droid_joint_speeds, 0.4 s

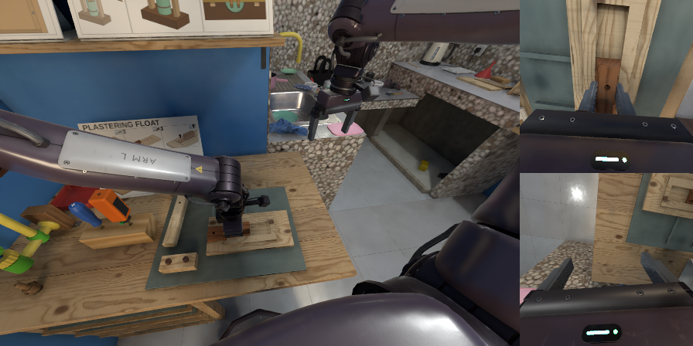R joints -23 141 24 90 -80 46 116, 484 -379 302, 0 0 -100, 0 100 0, 110. L joints 120 -3 -123 105 -50 14 -88, 406 -51 67, 10 -2 -99, -96 25 -10, 28. Torso joints 673. Base. Camera 132 -31 586, 66 -24 -71, -34 -94 0

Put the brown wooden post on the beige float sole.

[0.00, 0.00, 0.00, 0.00, 0.00, 0.00, 0.00, 0.00, -0.07, -0.34, 0.14, -0.29, -0.09, 0.09, 0.13, 1.00, 0.000, 0.000, 0.000, 0.000]
